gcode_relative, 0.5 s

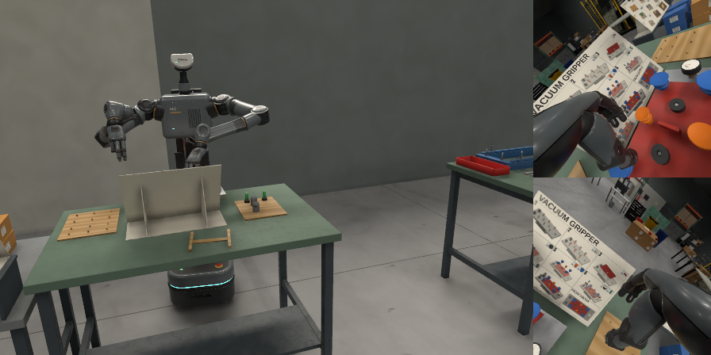R 652 -253 302, 1 1 -100, 99 17 1, 61, tips 17 8 124, 27 85 125, 6 85 125, -13 40 67. L 565 42 159, 1 0 -100, -92 40 -1, 50, tips 17 -13 124, 27 -79 124, 6 -80 125, -13 -40 66. Base. Camera 2417 166 692, -95 12 -29, 13 99 -4

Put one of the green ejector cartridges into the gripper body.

T1 G91 G1 X0.0 Y0.0 Z0.0 A0.0 B0.0 C0.0 S60.5
T2 G91 G1 X5.5 Y111.0 Z-8.2 A0.2 B0.1 C1.2 S49.9
